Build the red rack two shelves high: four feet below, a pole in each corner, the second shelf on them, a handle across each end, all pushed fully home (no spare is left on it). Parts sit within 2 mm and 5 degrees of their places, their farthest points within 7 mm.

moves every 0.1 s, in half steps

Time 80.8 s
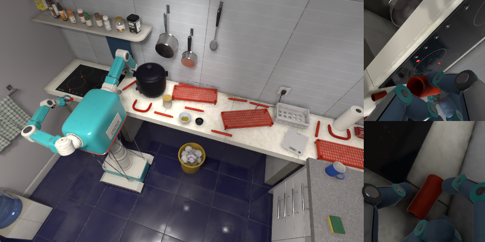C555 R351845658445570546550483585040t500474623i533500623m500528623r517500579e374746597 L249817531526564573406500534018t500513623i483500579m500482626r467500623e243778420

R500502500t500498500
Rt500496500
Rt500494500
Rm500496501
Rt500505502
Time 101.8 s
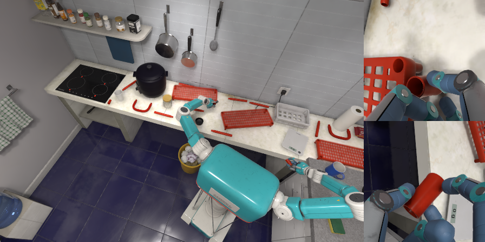C555 R694807381479570569588483545018t500477628i533500623m500508623r517500579e698719294 L577837541558571540554504416018t500513623i483500579m500481626r467500623e503778464

L502498494
L505498491
L508500488
L510502484
L510502482
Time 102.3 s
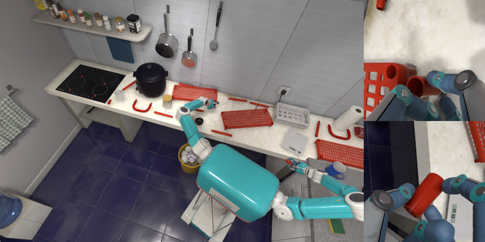C555 R694807381479570569588483545018t500477628i533500623m500508623r517500579e698719294 L579837538558571540554504416018t500513623i483500579m500481626r467500623e502777464

L511500481503502499500
L511502481
L511504481500500500500
L512502483
L509502486
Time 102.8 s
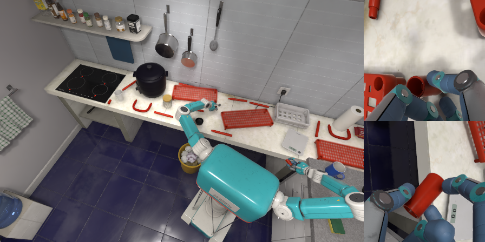C555 R694807381479570569588483545018t500477628i533500623m500508623r517500579e698719294 L582839533558570541553505416018t500513623i483500579m500481626r467500623e502776464

L506504489
L502502494
L501500496
L501500498
hold
